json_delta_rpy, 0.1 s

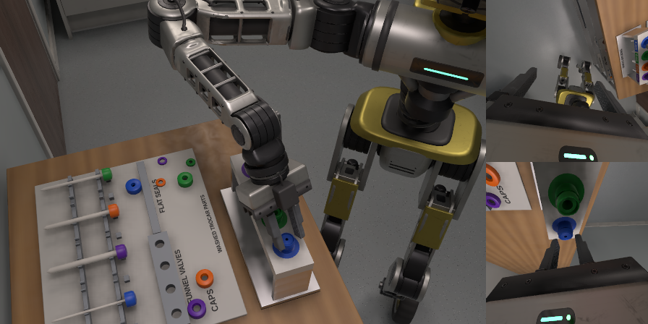R 426 -169 165, 29 41 -87, -82 57 0, 31. L 307 150 382, 0 0 -100, 0 -100 0, 110. Base. Camera 848 -81 910, -57 -23 -79, -37 93 0

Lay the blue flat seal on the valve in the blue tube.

{"right": {"grip": 0.25}}
